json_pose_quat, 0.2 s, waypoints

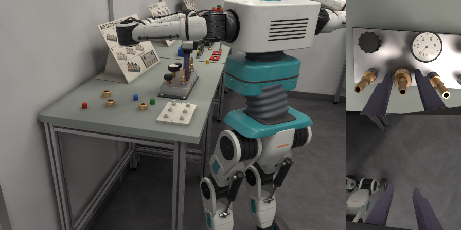R 300 -399 1028, 0 0 -100, -5 -100 0, 40. L 310 203 929, 0 0 -100, 90 -44 0, 47. Base. Camera -928 835 1390, 82 -38 -43, -41 -91 2
{"right": {"position": [0.300, -0.399, 1.028], "rotation": [0.001, -1.000, 0.023, 0.000], "gripper": 0.040}, "left": {"position": [0.310, 0.203, 0.929], "rotation": [0.000, 0.847, 0.531, 0.002], "gripper": 0.047}, "base": [0.000, 0.000, 0.000]}

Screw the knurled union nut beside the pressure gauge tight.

{"left": {"rotation": [0.000, 0.784, 0.620, 0.002]}}
